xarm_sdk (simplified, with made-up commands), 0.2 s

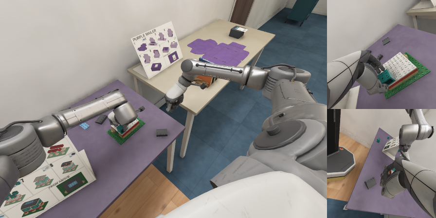R 540 -378 163, 0 0 -100, 0 100 0, 0, tips 25 67 94, 24 59 109, 6 44 69, -10 40 64. L 642 -112 96, 1 2 -100, -96 -28 -2, 42, tips 14 -21 134, 26 -79 135, 7 -80 135, -11 -43 70. Base. Camera 122 -46 778, 55 -35 -75, -54 -84 0
right.set_servo_cartesian([540.4, -378.1, 163.4, 179.8, 0.0, -179.9])
right.set_gripper_position(0)
right.move_thumb(24.9, 67.0, 94.2)
right.move_index(23.9, 58.7, 109.5)
right.move_middle(5.6, 43.6, 68.9)
right.move_ring(-10.5, 40.3, 63.6)
left.set_servo_cartesian([641.8, -112.4, 95.7, -179.0, 0.8, -74.0])
left.set_gripper_position(346)
left.move_thumb(13.7, -21.3, 134.3)
left.move_index(25.7, -79.4, 135.5)
left.move_middle(7.0, -80.1, 135.3)
left.move_ring(-10.8, -43.5, 69.6)
base.move(0.0, 0.0, 0.0)

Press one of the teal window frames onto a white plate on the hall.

right.set_servo_cartesian([540.4, -378.2, 163.3, 179.9, 0.0, -179.9])
right.move_thumb(23.9, 65.4, 103.7)
right.move_index(23.0, 50.6, 74.9)
right.move_middle(5.7, 43.5, 69.1)
right.move_ring(-10.5, 40.3, 63.5)
left.set_servo_cartesian([641.4, -112.4, 106.3, -179.2, 0.7, -74.0])
left.set_gripper_position(347)
left.move_thumb(13.6, -20.8, 134.3)
left.move_index(25.7, -80.0, 135.5)
left.move_middle(6.9, -80.4, 135.3)
left.move_ring(-10.8, -43.7, 70.9)
base.move(-0.1, 0.0, 0.0)
